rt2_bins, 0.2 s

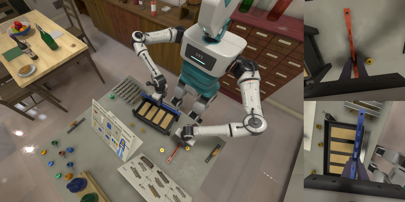R 417 -59 147, 0 0 -100, -97 -24 -1, 19. L 484 239 14, 0 0 -100, -14 99 0, 19. Base. Camera 755 276 986, -31 -40 -86, -73 68 -5

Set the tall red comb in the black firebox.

0 127 128 124 128 128 128 254 128 128 128 128 128 128 254 128 128 128
